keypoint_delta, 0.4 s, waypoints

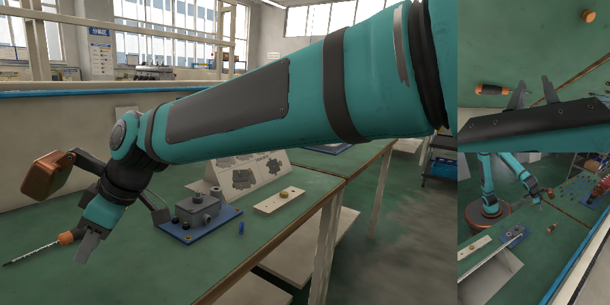R -236 310 423, -48 88 -1, 2 0 -100, 32. Camera 390, 1 28 96, 100 -4 0

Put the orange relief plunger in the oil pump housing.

R528498420533504532498504537
